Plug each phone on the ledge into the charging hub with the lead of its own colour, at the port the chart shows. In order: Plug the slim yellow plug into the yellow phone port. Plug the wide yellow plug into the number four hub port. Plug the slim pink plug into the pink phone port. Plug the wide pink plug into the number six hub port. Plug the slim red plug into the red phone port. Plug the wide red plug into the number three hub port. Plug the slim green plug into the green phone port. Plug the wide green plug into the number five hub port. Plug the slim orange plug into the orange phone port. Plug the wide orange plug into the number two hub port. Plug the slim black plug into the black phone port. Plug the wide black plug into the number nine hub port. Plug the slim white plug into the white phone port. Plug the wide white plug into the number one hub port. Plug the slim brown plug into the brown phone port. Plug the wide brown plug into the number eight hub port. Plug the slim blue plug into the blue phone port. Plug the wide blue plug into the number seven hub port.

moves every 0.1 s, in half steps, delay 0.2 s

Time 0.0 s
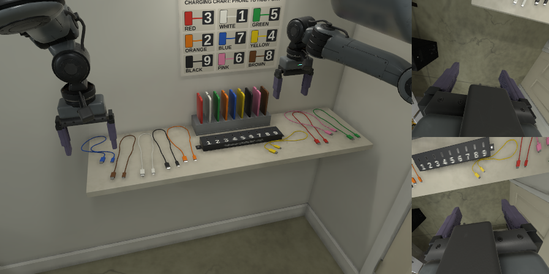C533 R570619492500600500596500527094e628575423 L430614406500600500596500527094e446513342

hold
R500506500 L500506500
R500520500e500518500 L500520500e500518500
R500534500e500536500 L500534500e500536500
R501540499e500544500 L500540500e500544500
R500534500e500540500 L501534501e500538500
R500522500e500526500 L500522500e500526500
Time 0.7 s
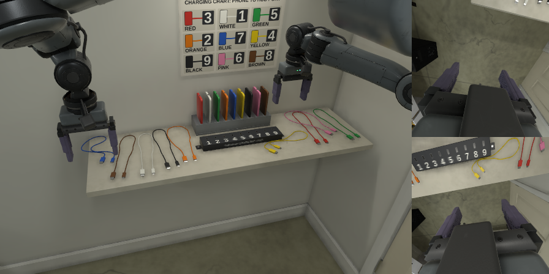C533 R570626492500600500596500527094e628581422 L430621406500600500596500527094e446519342

L500508500
R499500501
hold
hold
hold
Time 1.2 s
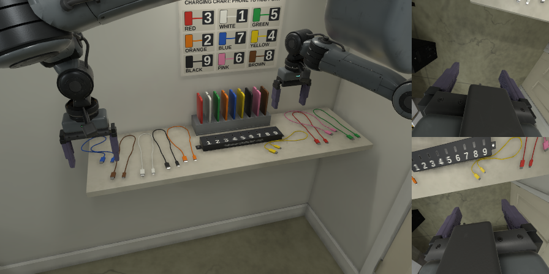C533 R570628492500600500596500527094e627584423 L430624406500600500596500527094e446523342

R507510493500494500460 L516502509503502500460
R514522485500488500460 L536502520506504500460
R526540475500478500460 L559504533510504501460
R534552466500470500500 L574504544513506501500
R540560460500468500460 L584506548513506501460
R540562460500468500460 L587506553514506502460
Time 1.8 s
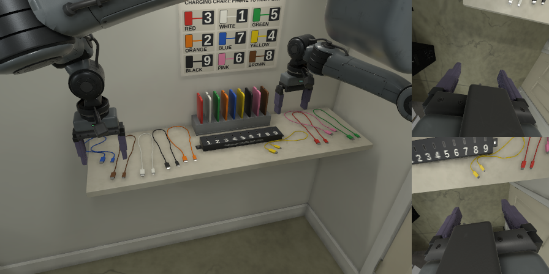C533 R574635488500600500592500539081e632586416 L440624411499600506597499524072e448526341

R540560460500466500460 L588504555516508501471
R540560460500466500500 L590504553516508501500
R540560460500466500500 L590504553516508501500
R537556463500468500500 L590504553516508501500
R527542474500476500500 L588504552516508501500
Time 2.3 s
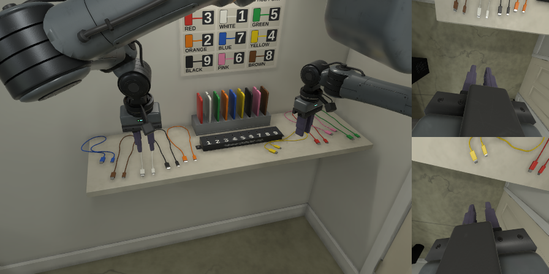C533 R585651477500600500575500566020e642588405 L464626426499598519598498518021e451538343

R518528484500486500500 L590504553516508501500
R508514491500494500500 L590504553516506501500
L588504552514506502500
L588502552514508502500
L590502553516508501500
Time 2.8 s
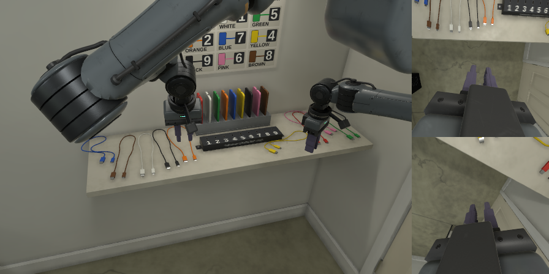C533 R590660471500600500563500578020e646587402 L491627442499594534600497510021e461555348

L591504552516508501500
L591504552516508501500
L588502552516508501500
L588502552516508501500e523526535
L588502552516506501500e514520546
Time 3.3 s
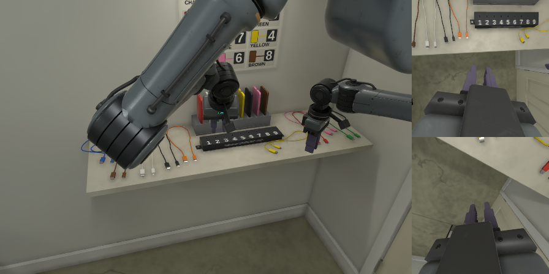C533 R590660471500600500563500577020e646587402 L516628456501588547600498501021e473569354

L585502552516506501500
L585504549516508501500
L578504545514508502500
L559502536511506502500
L542500525510504501500
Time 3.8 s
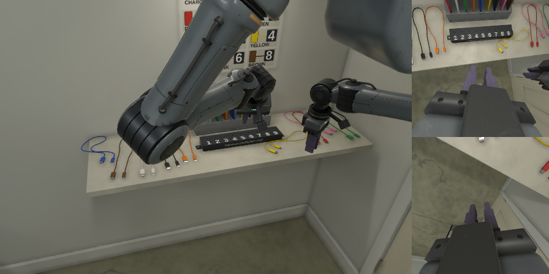C533 R590660471500600500563500577020e646587402 L538628469504582557600499495021e479575370

L522500512
hold
L500500500
hold
B501500500
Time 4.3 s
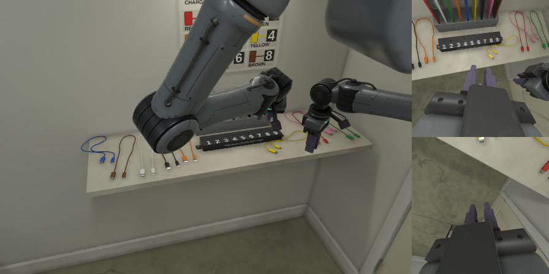C533 R590660471500600500563500577020e646587402 L546628473504579562600500493021e481576375

B508502500
L499500501 B521505500
B535508500
B547510500
B553511500
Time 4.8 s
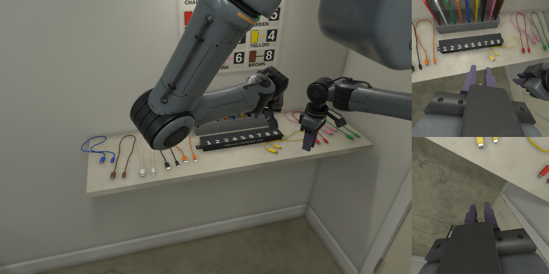C533 R586660478500600500563500577020e642587410 L542629481505579562600500493021e477576383

B555512500
B553511500
B546510501
B535508501
B521505500
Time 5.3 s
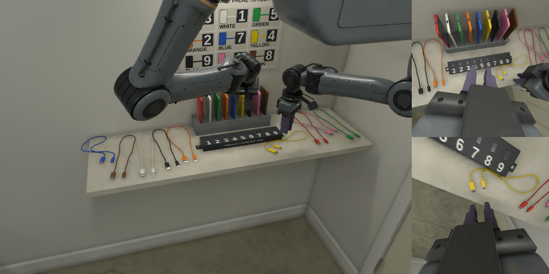C533 R572660505500600500563500578020e628587436 L528628507504579562600500493021e463576408

hold
hold
hold
hold
hold
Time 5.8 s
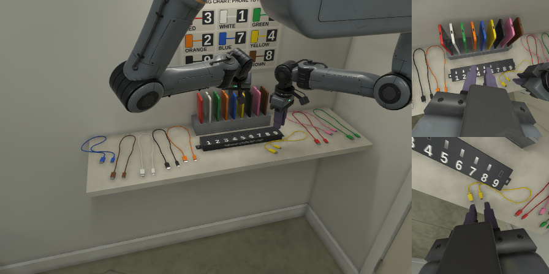C533 R570660509500600500563500578020e625587441 L525629511505579561600500493021e460576413

hold
R500510500
R500524500
R501542501
R501552501
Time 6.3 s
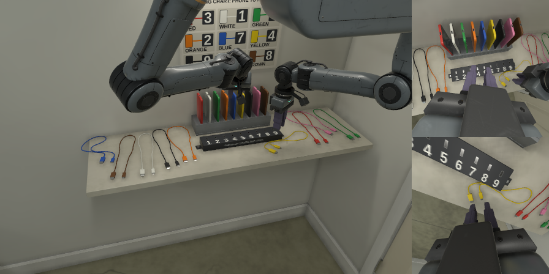C533 R570662509500600500563500578020e625587441 L525629511505579562600500493021e460576413

R501544501
R500530500
R500514500
hold
hold
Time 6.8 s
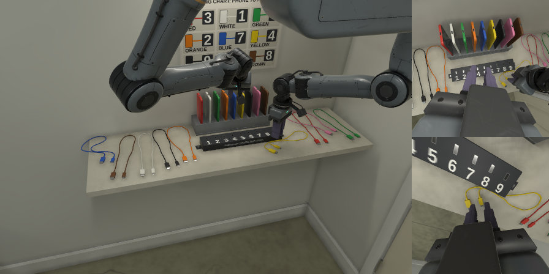C533 R570672510501600500563500578020e625587445 L525629512504579562600500493021e460576413

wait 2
R506508497
R511518491500498500500
R521532484
R523542481500498503500
R518540487
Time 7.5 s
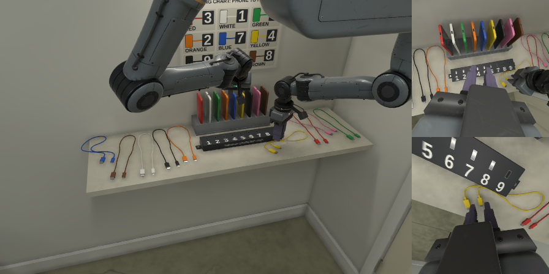C533 R572676508501600500562500578020e626587444 L525629512505579562600500493021e460576413

R508532494
R501524499
R500518500
R500510500
hold
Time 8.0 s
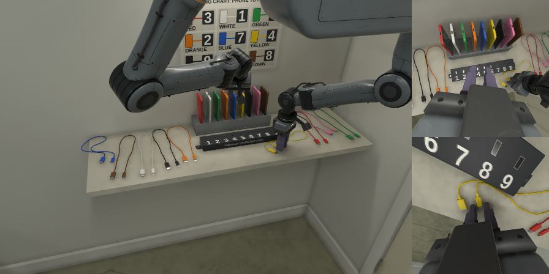C533 R575685506499600500562500578020e627587445 L525629511504579562600500493021e460576413

hold
R500500500500500500480
hold
hold
hold
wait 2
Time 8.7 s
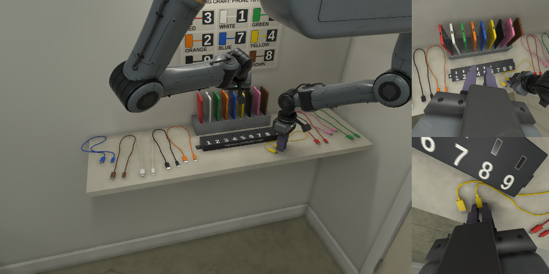C533 R575685506499600500562500578011e627587445 L525629512505579562600500493021e460576413

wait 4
R500482500
R497462500501498501500
R496446504506498508500
R492438509512498519500
R490446510517498526500
R488460513519498529500
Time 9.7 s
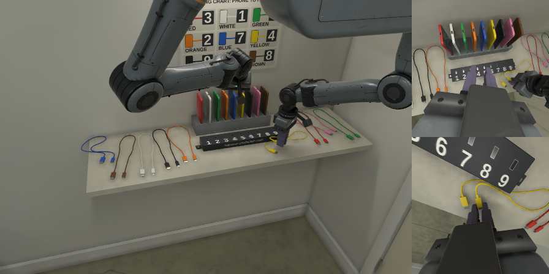C533 R574676507494600503561501579011e630587438 L525628512505579562600500493021e460576413

R485470513521498530500
R485474513521496530500
R486476512520496532500
R488476513520498532500
R486474515521498530500
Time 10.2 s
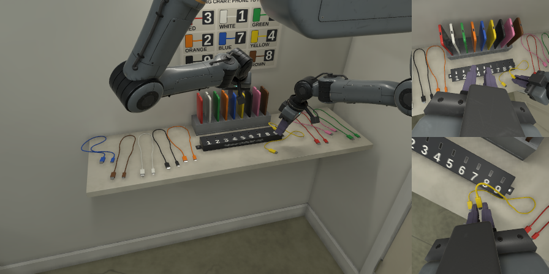C533 R570666510467592521558502581011e634585426 L525629511505579562600500493021e460576413

R488474513521496530500
R488474513520496532500
R489474512520498532500
R488474510521498530500
R488474510521496530500
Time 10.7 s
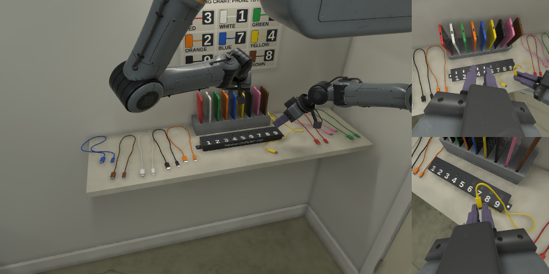C533 R567658514440571537555504583011e637584422 L525629512505579562600500493021e460576413

R489472512521496530500
R491470513520498532500 L503500500
R490472510520498532500 L514498502499506501500
R490472510521498530500 L530496503496512502500
R492470512521496530500 L554490506493520502500
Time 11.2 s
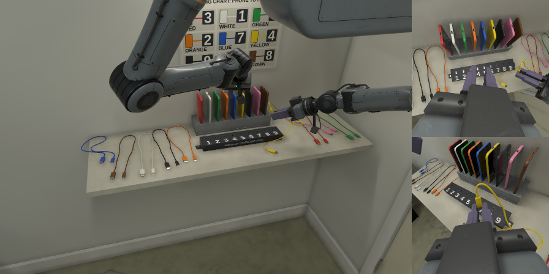C533 R564651517423545545552503585011e639584423 L526629511505579561600500492021e461576414

R492470509521496530500 L574488509492526503500
R492472509521496530500 L585486511490530502500
R492472509519498529500 L587488510490532502500
R495478506515498522500 L585490511490532502500
R497486503510498515500 L581496513490530502500
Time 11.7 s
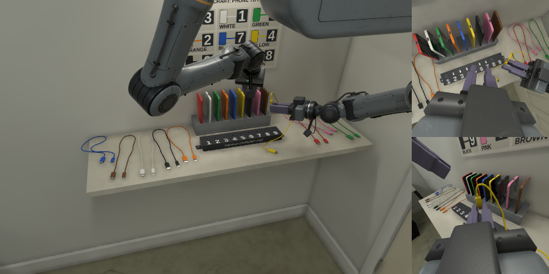C533 R561643519413512549549501587011e639585431 L544626514516583553595501470021e476582419

R500492503 L564516516493522502500
R500498500500500503500 L542534523496510502500
L519536521499504501500
L510528515
L506522511
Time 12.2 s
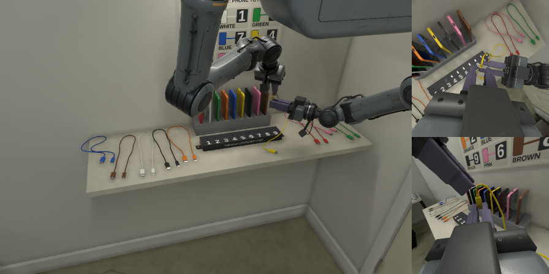C533 R561640520413500548548500587011e639585434 L561630519524587544587500451021e490584427

L506518508
hold
hold
L500500500
L500500500500500500479
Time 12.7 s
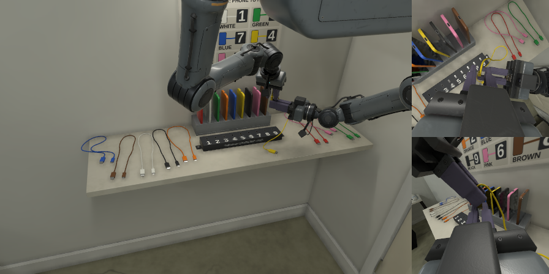C533 R561640520413500548548500587011e639585434 L562634521524587544587500451021e490584429

L500500500
hold
hold
hold
L500500500
hold
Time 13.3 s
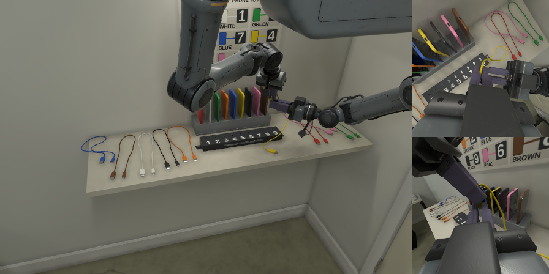C533 R561640520413500548548500587011e639585434 L562634521524586544587500451006e490584429

hold
R499500501500500500514
R500500500500500500511
R500500500
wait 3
R508500494
R524500486
R539506482495502493500 L499498501500496500500
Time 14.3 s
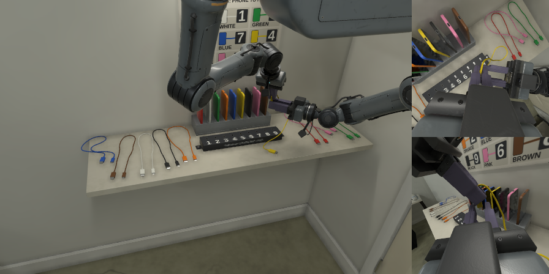C533 R561640520413500548548500587022e639585434 L562634521524586544587500451006e490584429

R546518483487504485500 L494496503501492499500
R541524489479506478500 L487494505503482500500
R531528496478508474500 L481490509504472498500
R523528502476508473500e493494463 L474486514507468498500
R517528502476508473500 L471486514506466500500
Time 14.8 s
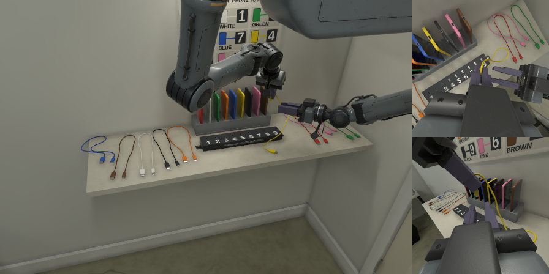C533 R571644516415517550552503586022e644583424 L560633522520586547592500460006e488583429

R516528504476508473500 L472486515506464500500
R519528504475508471500 L472488518506464500500
R519528504476508473500 L468492528504464498500
R517528502476508473500 L466494539501464499500
R518528501476508473500 L464498554499466499500
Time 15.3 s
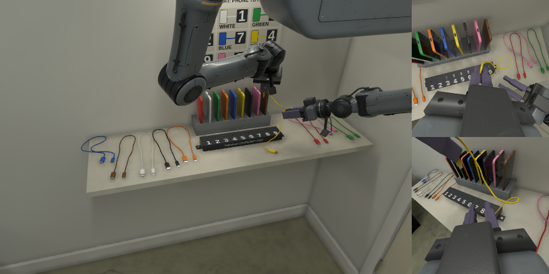C533 R576652517428549549559508580022e642582419 L553630526504583556600500493006e484581436

R517526502476508473500 L459504574494470500500
R517526502476508473500 L459508582492476500500
R520524502476508473500 L467508576491480497500
R520526499475508471500 L475508556494486497500
R520526499475508471500 L484506535496492499500
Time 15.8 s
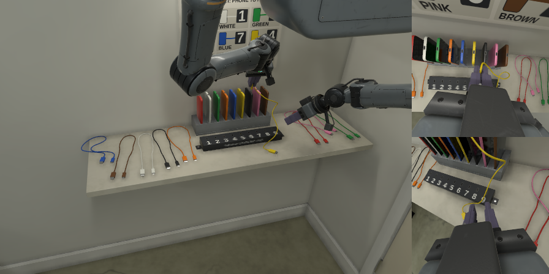C533 R581659517448576539568509573022e640583421 L542631544489585551598500521006e495578445

R520524499476508473503 L491502519
R520522499476508473500 L497500506500498500500
R518524498475508471500
R518522498475508471500
R520522499476508473500
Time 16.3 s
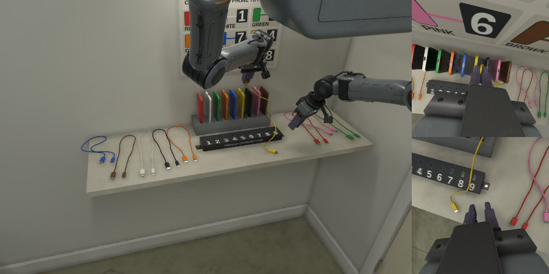C533 R587666517473594522575506566025e636586430 L539632551487587548596500527006e498577449

R520522499478508474500
R517516499479508478500
R513510498484504482500
R507506498491502489500
hold
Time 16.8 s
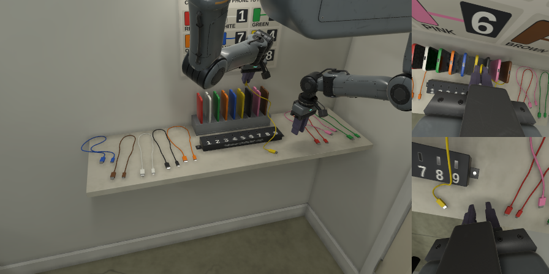C533 R592672517497600503580501559025e632587441 L539632551487587548596500527006e498577449

hold
hold
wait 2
L497506500
L494512500
L489518500
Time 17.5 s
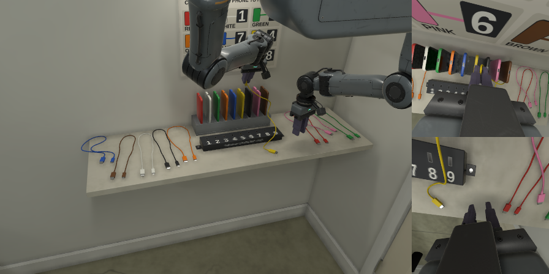C533 R593672516500600500581500559025e632587442 L539632551487587548596500527006e498577449

L486522501e490498502
L487520505501500501500e493496505
L490510510
L495504512
L496502510
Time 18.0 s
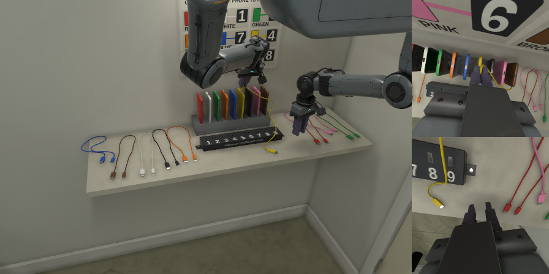C533 R593672516500600500581500559025e632587442 L536637552486586548596500527006e497577449

L497502506
L500504503
L500506500
L500506500
L499508499
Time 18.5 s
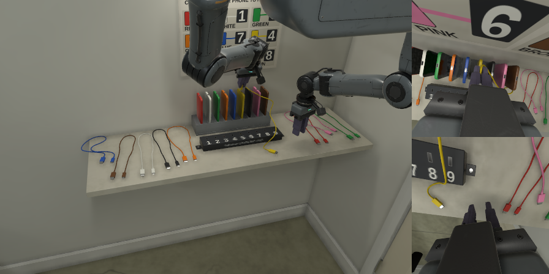C533 R593672516500600500581500559025e632587442 L535638554486586549596500527006e498576450

L499508499
L499512499
L497514497
hold
hold
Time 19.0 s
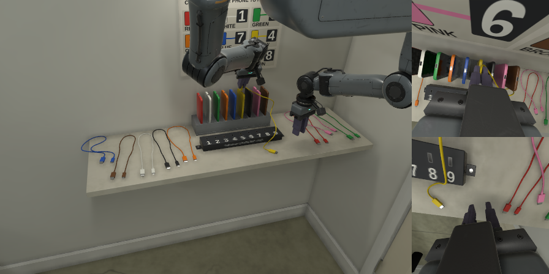C533 R593672517500600500581500559025e632587442 L535639554487586549596500527006e498576450

hold
L497512497
L497516497
L497516497
L497514497
L497514497
hold
L497510497
L499504499
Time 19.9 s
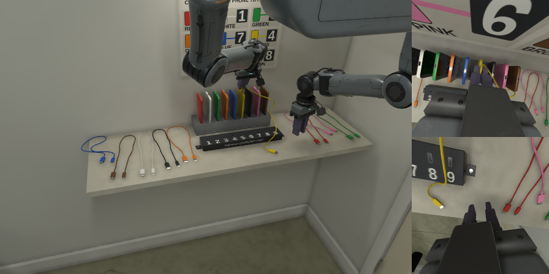C533 R593672516500600500581500559025e632587442 L535639554487586549596500527006e498576450

hold
hold
L499504499499500501515
hold
hold
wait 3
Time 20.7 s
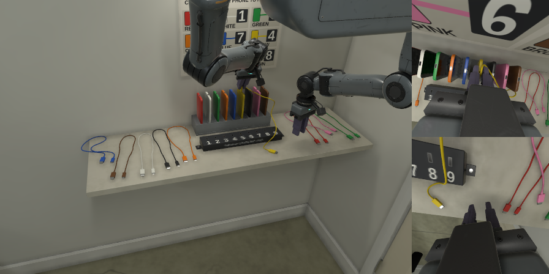C533 R593672516500600500581500559025e632587442 L535640554486587548596501527021e498576450

L503492497
L505478488
L506468473500502500500
L512462454503506500500
R496502496500498500500 L517466434507512501500
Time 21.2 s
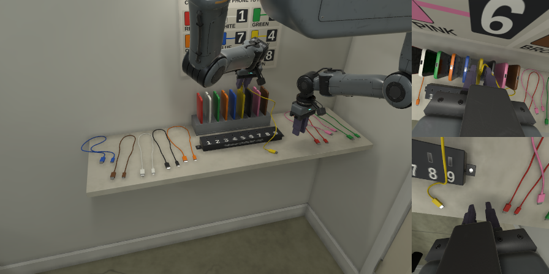C533 R593672516500600500581500559025e632587442 L536636552486586548596500527021e496577448

R488506489500494500500 L524474418509518503500
R474510478500488500500 L516484409509522503500
R458514466500480500500 L502486407510524501500
R443516455499472499500 L476492412508522500500e407488444
R436518451499468499500 L446496426507518501500e407482436
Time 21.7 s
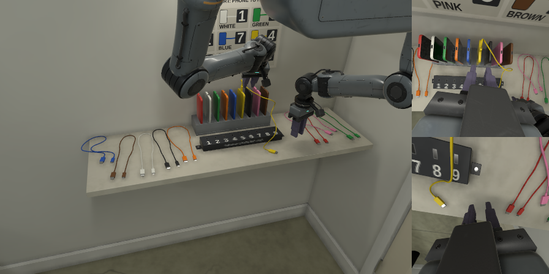C533 R588674513500600500576500564025e633587442 L540629531493583556599500512021e479579434

R433520452500468500500 L426500439506516500500e418480421
R439520451499470501500 L420502448503514500500
R452522461499476501500 L430502457503512500500
R471526478500486500500 L449502472503508500500
R488528492500494500500 L471502484500504500500
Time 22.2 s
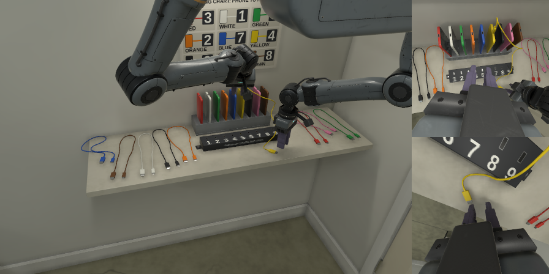C533 R572679500500600499555500583025e631587445 L524628513502579561600500496021e457573415

R499524499 L488500495500502500500
R500514500
R499506501
hold
hold
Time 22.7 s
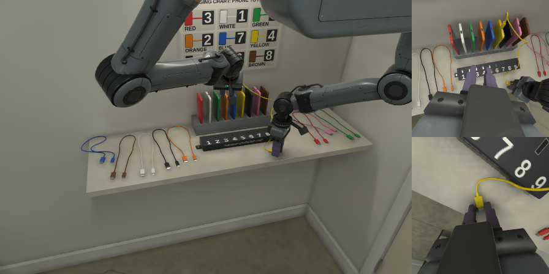C533 R569685498500600500551500586025e630587448 L518628510504579561600500493021e454571411

R501500499500500500475
hold
hold
hold
hold
hold
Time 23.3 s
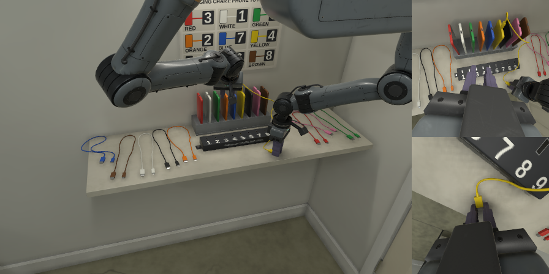C533 R569685498500600500551500586015e630587448 L518628510504579561600500493021e454571411

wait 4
R500482500
R499462501501500501500
R500444508506500511500
R505434515512500519500
R509444519515500525500
R506462522517500529500
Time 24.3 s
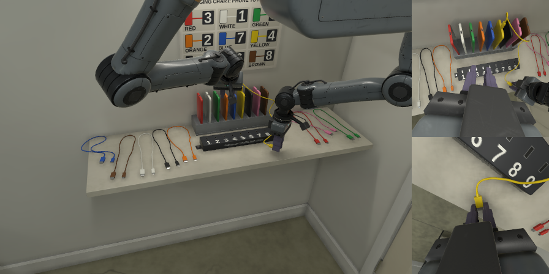C533 R569673500493600504551500586015e636586442 L518628510504579561600500493021e454571411

R505472524518500533500
R507474525518498533500
R508474524518498533500
R507474525520500532500
R505474524520500532500
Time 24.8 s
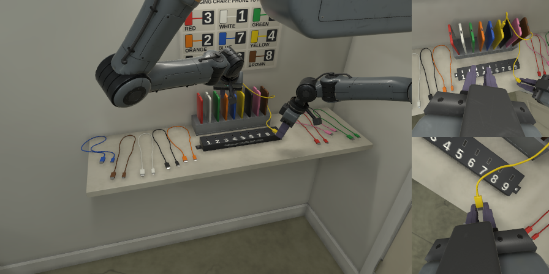C533 R571665505467593519550501586015e646583433 L518628510504579561600500493021e454571411

R508474524518500533500
R509474522518500533500
R509474522520500532500 L503500500
R508474524520500532500 L516500504500504500500
R508472524518500533500 L534498507497508500500
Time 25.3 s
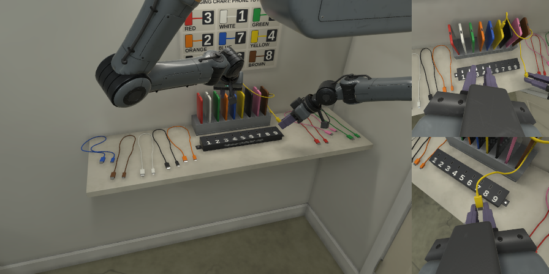C533 R573657512439571535550501587015e654580428 L518628510504579561600500493021e454572411

R511472524518500533500 L563494512496512502500
R512472522520498532500 L585492514496518502500
R512470522520498532500 L597492516493520502500
R511470521518500533500 L597492519493520502500e565526547
R512470522518500533500 L598490518493520502500
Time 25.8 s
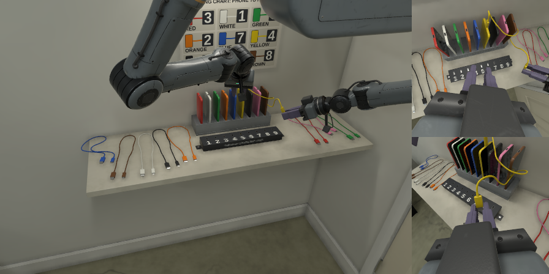C533 R576650518422545544549500587015e656579430 L534627513510581558598501481021e465578419

R511470521520500532500 L597490516493520502500
R511470521520500532500 L600492516493520502500
R511472518518498530500 L598492518493520502500
R510478515514498524500 L594492519496520502500
R507484510508500515500 L590498518496520502500
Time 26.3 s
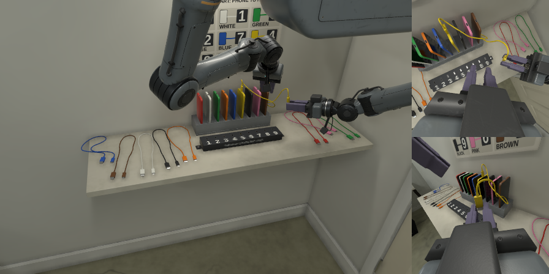C533 R579642524413511549549500587015e655580437 L561625517519585549593501463021e487583431

R502492504503500508500 L567518519496514502500
L543534524497506500500
L522536523
R500500500 L512530517
L506524511
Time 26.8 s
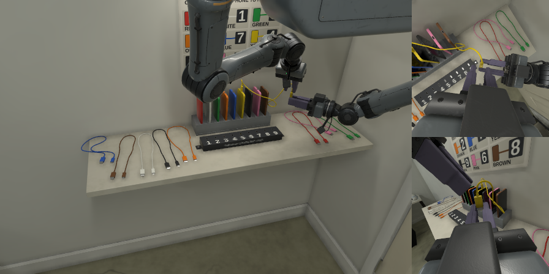C533 R580639526413500548548500587015e655581440 L580629523524587544588501452021e500581440

L503518508
L502510504
hold
hold
L500500500500502500479
